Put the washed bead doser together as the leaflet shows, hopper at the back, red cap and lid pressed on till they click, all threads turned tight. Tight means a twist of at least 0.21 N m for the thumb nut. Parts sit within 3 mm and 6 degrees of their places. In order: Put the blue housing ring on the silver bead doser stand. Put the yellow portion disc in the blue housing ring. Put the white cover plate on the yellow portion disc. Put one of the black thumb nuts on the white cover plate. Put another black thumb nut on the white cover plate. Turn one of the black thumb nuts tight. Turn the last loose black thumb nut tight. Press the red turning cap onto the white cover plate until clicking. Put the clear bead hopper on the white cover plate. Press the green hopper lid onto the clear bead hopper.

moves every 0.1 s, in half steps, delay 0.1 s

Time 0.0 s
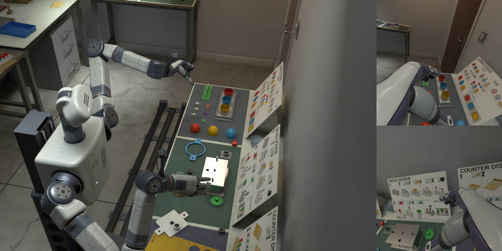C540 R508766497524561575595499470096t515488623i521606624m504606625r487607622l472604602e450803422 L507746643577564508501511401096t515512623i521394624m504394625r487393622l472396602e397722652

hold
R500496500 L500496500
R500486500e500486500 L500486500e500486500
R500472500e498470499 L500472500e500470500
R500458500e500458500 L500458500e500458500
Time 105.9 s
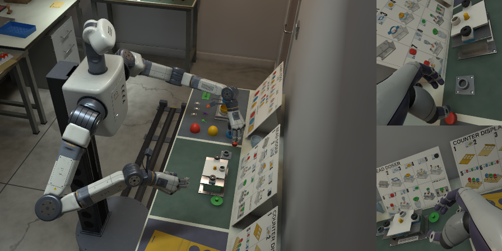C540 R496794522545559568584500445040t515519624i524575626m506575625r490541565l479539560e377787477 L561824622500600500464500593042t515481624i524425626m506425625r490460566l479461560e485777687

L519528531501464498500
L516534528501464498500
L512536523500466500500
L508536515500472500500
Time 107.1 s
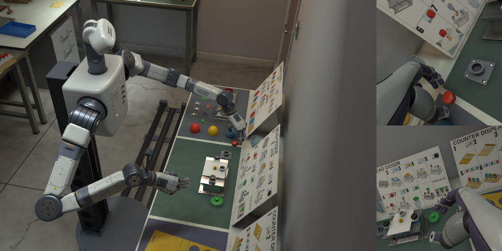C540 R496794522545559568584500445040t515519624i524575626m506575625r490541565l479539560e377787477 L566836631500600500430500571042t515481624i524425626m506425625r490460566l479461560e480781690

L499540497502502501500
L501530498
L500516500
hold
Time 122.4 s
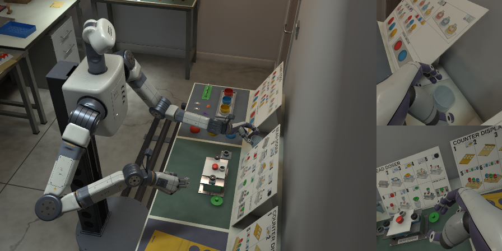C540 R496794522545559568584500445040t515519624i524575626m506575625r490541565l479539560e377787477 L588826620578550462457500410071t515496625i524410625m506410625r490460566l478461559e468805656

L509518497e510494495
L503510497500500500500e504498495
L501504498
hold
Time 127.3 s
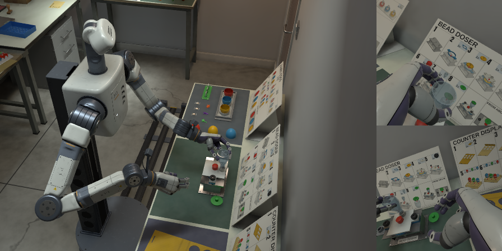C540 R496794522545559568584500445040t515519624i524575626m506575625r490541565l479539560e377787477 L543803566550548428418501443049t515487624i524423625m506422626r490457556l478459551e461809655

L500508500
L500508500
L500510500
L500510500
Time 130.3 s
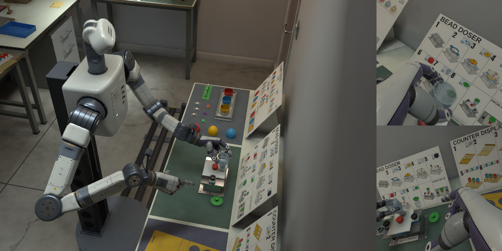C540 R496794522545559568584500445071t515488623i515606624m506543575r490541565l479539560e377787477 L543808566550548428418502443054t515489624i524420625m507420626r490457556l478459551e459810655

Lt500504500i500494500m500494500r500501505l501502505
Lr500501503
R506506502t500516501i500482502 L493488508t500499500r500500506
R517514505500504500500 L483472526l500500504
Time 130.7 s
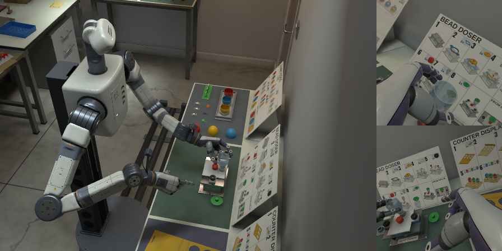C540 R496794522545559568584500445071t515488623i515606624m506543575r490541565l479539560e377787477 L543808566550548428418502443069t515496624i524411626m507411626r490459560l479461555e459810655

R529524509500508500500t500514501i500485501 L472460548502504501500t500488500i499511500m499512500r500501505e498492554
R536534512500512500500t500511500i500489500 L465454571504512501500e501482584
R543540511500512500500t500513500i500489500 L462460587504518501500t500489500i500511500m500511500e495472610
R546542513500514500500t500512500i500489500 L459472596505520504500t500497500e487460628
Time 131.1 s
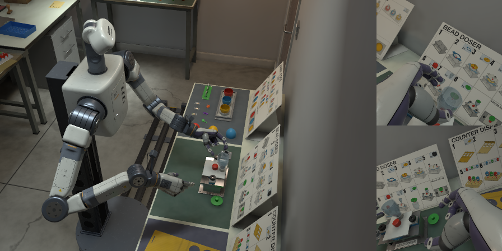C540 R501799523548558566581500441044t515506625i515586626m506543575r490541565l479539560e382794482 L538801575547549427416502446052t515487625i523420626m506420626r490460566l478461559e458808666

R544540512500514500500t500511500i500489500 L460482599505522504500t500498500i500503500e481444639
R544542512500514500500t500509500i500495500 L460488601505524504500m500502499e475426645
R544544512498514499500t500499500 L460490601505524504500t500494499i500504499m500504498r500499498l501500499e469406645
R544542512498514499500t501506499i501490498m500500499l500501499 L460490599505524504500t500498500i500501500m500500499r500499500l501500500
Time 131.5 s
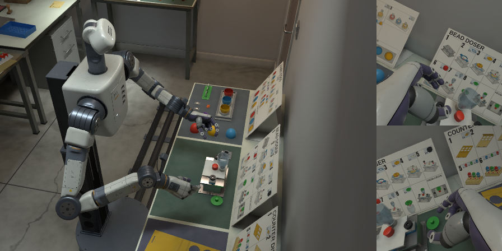C540 R511808526554558561575500433023t515520625i515573626m506543575r490541565l479539560e389805494 L528797596535553423408502460043t515483625i524425626m507425626r490460566l478461559e453797694

R543542511500512500500t500502500i499497500m500501500l500501500 L464492593505522504500m500499500
R543544511500512500500t501512498i501489498m500500499r500500499l500500499 L467494584506520502500m500498501r500500501l500500501
R541546509500514500500t499500500i499502500m500500501r500500501l500500501 L471494571506516502500t500501500
R539546510499514502500t500499500i500503500 L478496556503514503500
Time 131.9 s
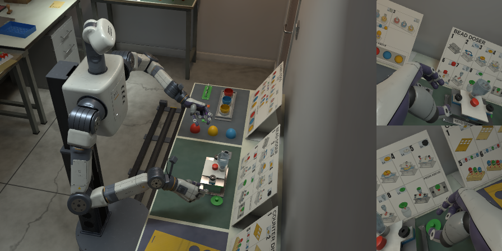C540 R521817528559558555568500427016t515525624i516567625m506544574r490541565l479539559e396812506 L520795615521557421403501475040t515481625i524426626m507425625r490459566l479461559e445772720

R537542510499512502500i499506501 L487498536501510503500
R533538508500512500500 L495500515
R525536506500510500500e519508533
R521532507500510500500e515502513
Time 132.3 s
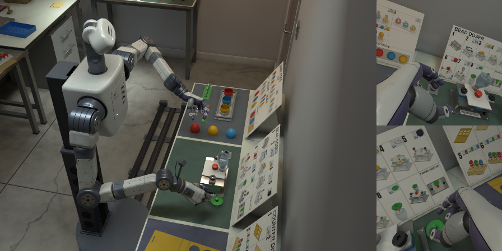C540 R529827530564559549561501421018t515524624i515570625m506543575r490541566l478539560e402816520 L516794623515559420402500482041t515481624i524426626m507425625r490460566l479461560e442755727

R515528505500508500500e512500502
R508526502500506500500e506500502
R504518501e502500501
R502508501
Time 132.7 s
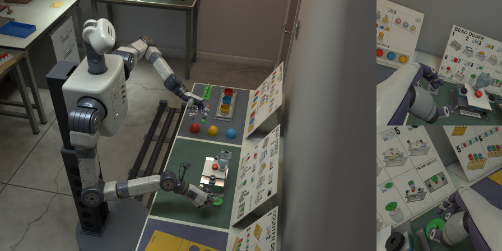C540 R532833531566559546557500418018t515524624i515570625m506543575r490541566l478539560e404816520 L516794623515559420402500482041t515481624i524426626m507425625r490460566l479461560e442755727

hold
hold
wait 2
R511520506e509500497
R520538510e518500495
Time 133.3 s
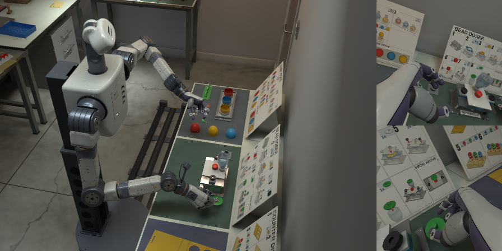C540 R532833531567559546557500418018t515524624i515570625m506543575r490541566l478539560e404816520 L516794623515559420402500482041t515481624i524426626m507425625r490460566l479461560e442755727

R520538510498500499500e519500500
R514528509e513500498
R506514506e508498496
R501506503e503498497
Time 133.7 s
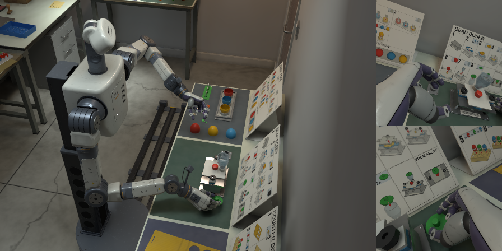C540 R536841533567559546557499418018t515524624i515570625m506543575r490541566l478539560e408816519 L516795623515559420402500482041t515481624i524426626m507425625r490460566l479461560e442755727

hold
Rt500505500i500495500
hold
Ri500495500
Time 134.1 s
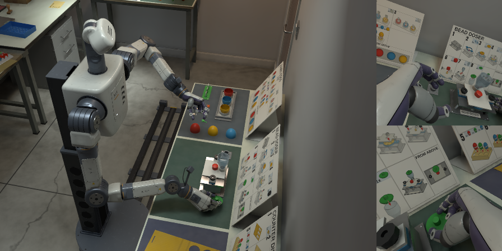C540 R536841533567559546557499418017t515525624i515569625m506543575r490541566l478539560e408816519 L516794623515559420402500482041t515481624i524426626m507425625r490460566l479461560e442755727

Rt500504500i500495500
Ri500495500
Rt499503500i500495500
Rt499503500i500494500
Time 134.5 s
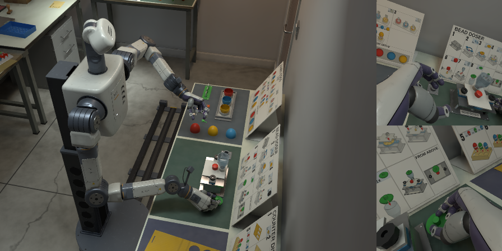C540 R536841533567559546557499418008t516530624i515563626m506543575r490541566l478539560e408816519 L516794623515559420402500482041t515481624i524426626m507425625r490460566l479461560e442755727

Rt500504500i501494500
Rt500504500i500499500
Rt500505499i501494498m500500499r500500499l500500499
Rt501512496i502487495m500500497r500500497l500500498
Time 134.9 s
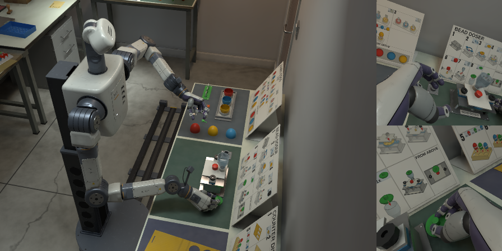C540 R536841533567559546557499418004t515532625i516560626m506543575r490541566l478539560e408816519 L516794623515559420402500482041t515481624i524426626m507425625r490460566l479461560e442755727

Rt502518493i504480492l501500497
Rt502519493i504480492m500500497r500500497
Rt501513496i502486495m500500497r500500497l501501497
Rt500509497i499489496m500500497r500500497
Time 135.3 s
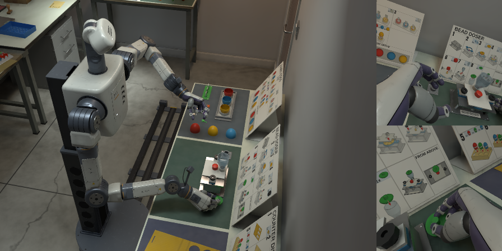C540 R536841533567559546557500418002t516534624i519558626m506543572r490541563l479539557e408816519 L516794623515559420402500482041t515481624i524426626m507425625r490460566l479461560e442755727

Rm500500497r500500497l500500498
Rt501510497m500500497r500500497l500500498
Rm500500497l500500498
R500484500m500500497r500501497l500501498
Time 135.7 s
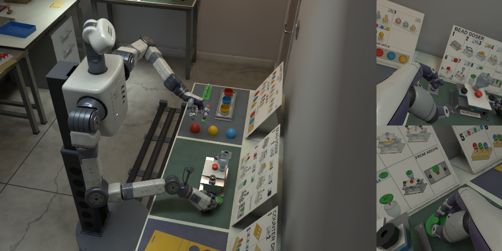C540 R536841533567559546557500418003t515533624i516558626m506544568r490541560l479540554e408816519 L516794623515559420402500482041t515481624i524426626m507425625r490460566l479461560e442755727

R500454500t501508498i501491497m500500497l500501498
R500422500m500500497
R500402500m500501498r499501499l500501499e516494476
R503392505l500501499e528492477
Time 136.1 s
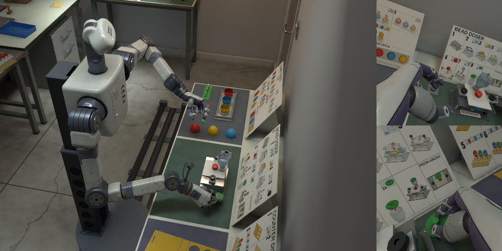C540 R536832533567559546557500418003t515532624i516558626m506544564r490541557l478541552e408815517 L516794623515559420402500482041t515481624i524426626m507425625r490460566l479461560e442755727

R505390516t502510497m500501499r500501499e539494489
R509396537t502509497r500501499e549496509
R513406557e562492509
R517418571t501511497i501489496e572486506 L499500502
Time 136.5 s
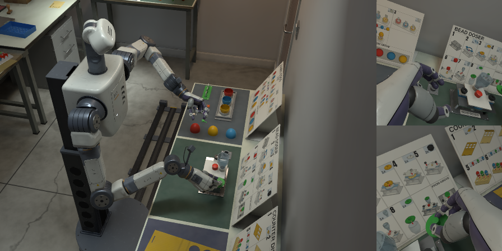C540 R537810537567559545557499418004t516532624i516558626m506545563r490542556l478542551e416814516 L516794623515559420402500482041t515481624i524426626m507425625r490460566l479461560e442755727

R520430584t501509498i501492497e580480498
R519450586502500501500t501510497i502491497e579474496
R518470581t501512496i502489496e573472496
R514490567t501514496i502487496e554476494
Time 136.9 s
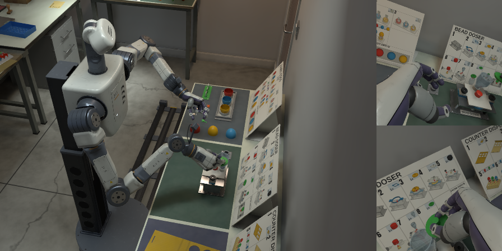C540 R540795554567559546556500417004t516532624i516558625m506545563r490543556l478542551e432810516 L516794624515559420402500482041t515481624i524426626m507425625r490460566l479461560e442755727

R510510547t501508498i501492498e533482489
R507520525e514488488
R501516509i501491497e503496490
R499508502
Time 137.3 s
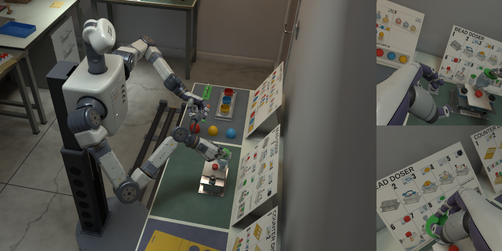C540 R543796564567559546556500417004t516533624i516558626m506545563r490543556l478542551e440806515 L516794624515559420402500482041t515481624i524426626m507425625r490460566l479461560e442755727

R500504500
hold
hold
hold
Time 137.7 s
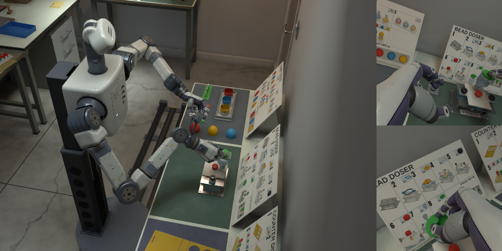C540 R543797565567559546557500418004t516532624i516558626m506545563r490543556l478542551e440806514 L516794624515559420402500482041t515481624i524426626m507425625r490460566l479461560e442755727

R501502498499500497500
R499506496497500495500
R499508496498500493500
R499508496
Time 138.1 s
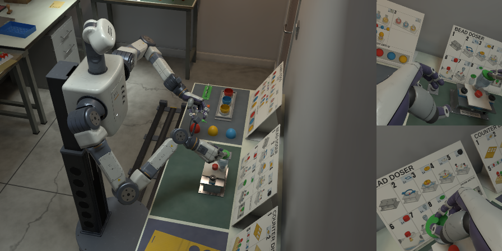C540 R543797564568558545557498418004t516532624i516558626m506545563r490543556l478542551e439806514 L516794624515559420402500482041t515481624i524426626m507425625r490460566l479461560e442755727

R501508498
R501510498
R500510500
R500508500t500509497
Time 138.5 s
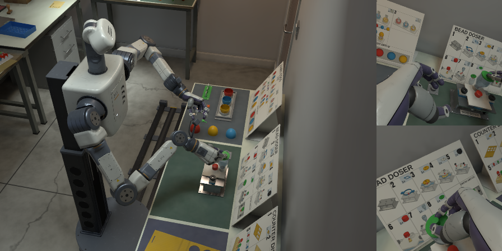C540 R543800564569557545557497418004t516532624i516558626m506545563r490543556l478542551e437807513 L516794624515559420402500482041t515481624i524426626m507425625r490460566l479461560e442755727

R500506500
hold
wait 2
R500506500t500511497i502490496
R500510500t500512497i502489496
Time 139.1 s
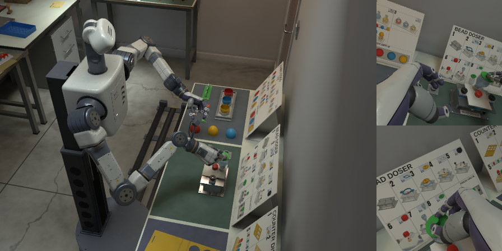C540 R543800564569557545557497418004t516532624i516558626m506545563r490543556l478542551e437807513 L516794624515559420402500482041t515481624i524426626m507425625r490460566l479461560e442755727

R500514500t500514496i502487495
R500516500t499516495i502485494
R500518500t499518494i503482493
Rt499521492i503479491
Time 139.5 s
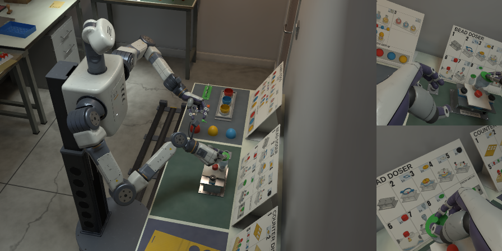C540 R543801564569556545557497418003t517533624i516558625m506545563r490543556l478542551e436807514 L516794624515559420402500482041t515481624i524426626m507425625r490460566l479461560e442755727

R502510501t499523491i504477490
R503500499t497525490i500475488
R504492499i494476488
R502494501t499525490
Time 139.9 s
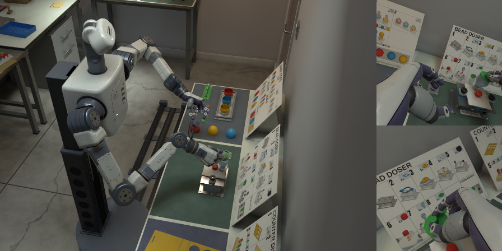C540 R543801564569556545557497418003t517533624i517557625m506545563r490543556l478542551e437808514 L516794624515559420402500482041t515481624i524426626m507425625r490460566l479461560e442755727

R500498500t502525490
hold
hold
Rt501513496i502487495
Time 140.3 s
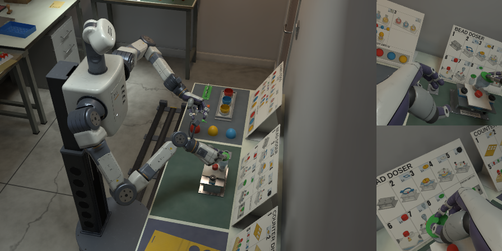C540 R543800564569557545557497418003t516533624i516557625m506545563r490543556l478542551e437807514 L516794624515559420402500482041t515481624i524426626m507425625r490460566l479461560e442755727

Rt499500500i500499500
Rt500498500i500502500
Rt500496500i500504500
Rt500493500i499508500m500500502r500499502l500499501
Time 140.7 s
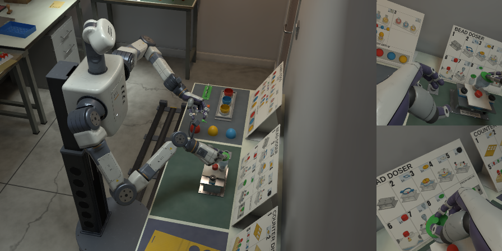C540 R543800564569557545557497418006t516531624i516559626m506545563r490543556l478542551e437807514 L516794624515559420402500482041t515481624i524426626m507425625r490460566l479461560e442755727

Rt500493500i499508500m500497504r500497503l501498505
Rt500497500i499505500m500500505r500498506l500499503
Rm500498506r500499504l501499506
R493490496m500500507e502496488
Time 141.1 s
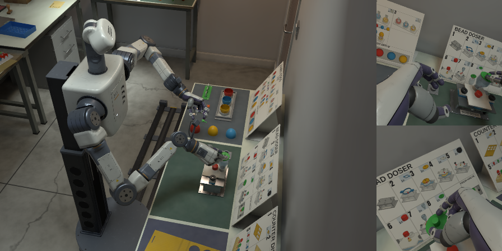C540 R543800564569557545557497418015t516525624i515567625m506543566r490540559l478540554e437807514 L516794624515559420402500482041t515481624i524426626m507425625r490460566l479461560e442755727

R481470486500498500500r500500502l501499504
R462462469499492502500t500489500i500512500m500501504r500500502
R439470447499486502500t500479500i500522500r500500502
R425484432499482502500r500500502e428480402
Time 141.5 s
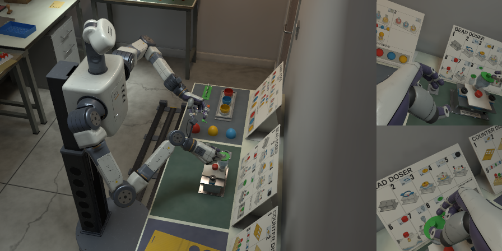C540 R539795560568557547558497419017t516524624i515570626m506543573r490540563l479539559e436806509 L516795624515558420402500482041t515481624i524426626m507425625r490460566l479461560e442755727

R421492426501480503500t499488500r500500502e414466389
R421496426501480503500r500500502e407454389
R421500426499480502500e398438390
R422502429500480500500e393418393
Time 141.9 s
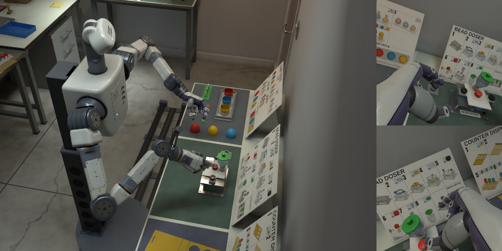C540 R520793544559558556570498429047t515504624i515589626m506544574r490540566l479539559e413797482 L516795623515559420402500482041t515481624i524426626m507425625r490460566l479461560e442755727

R422502429502480501500
R425502432501480503500
R434502437501482503500
R447504450499486502500
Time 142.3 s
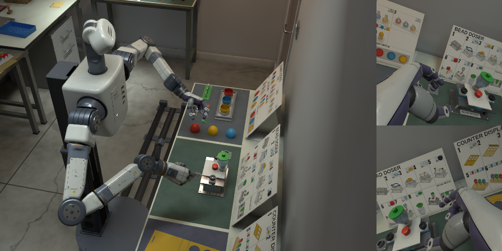C540 R506794531551558563578499438047t515504624i515589626m506544574r490540566l479539559e397779466 L516794623515558420402500482041t515481624i524426626m507425625r490460566l479461560e442755727

R458504461499490502500
R472502474500492500500
hold
R497502497
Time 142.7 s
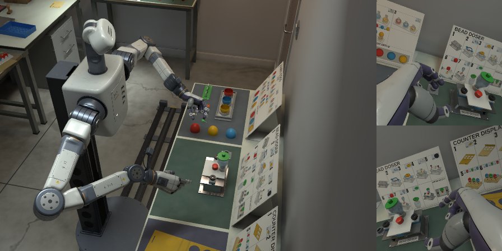C540 R496794522545559568584500445047t515504624i515589626m506544574r490540566l479539559e386757457 L516794624515558420402500482041t515481624i524426626m507425625r490460566l479461560e442755727

hold
R500500500
hold
hold
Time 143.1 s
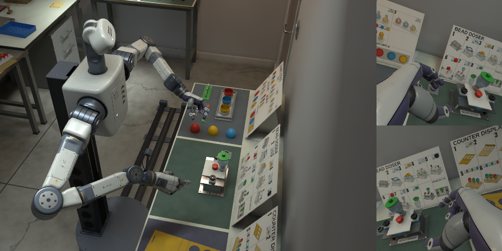C540 R496794522545559568584499445047t515504624i515589626m506544574r490540566l479539559e386757457 L516794624515559420402500482041t515481624i524426626m507425625r490460566l479461560e442755727

hold
hold
hold
hold
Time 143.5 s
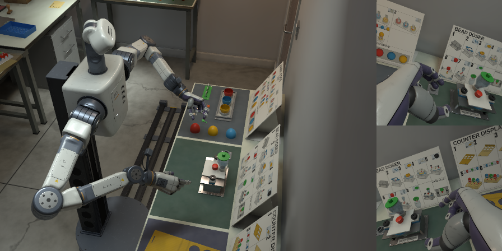C540 R496794522545559567584499445047t515504624i515589626m506544574r490540566l479539559e386757457 L516794624515559420402500482041t515481624i524426626m507425625r490460566l479461560e442755727

hold
hold
hold
hold
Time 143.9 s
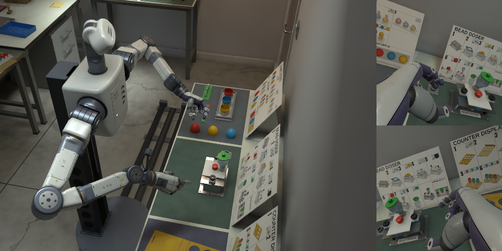C540 R496794522545559567584499445047t515504624i515589626m506544574r490540566l479539559e386757457 L516794624515559420402500482041t515481624i524426626m507425625r490460566l479461560e442755727

done
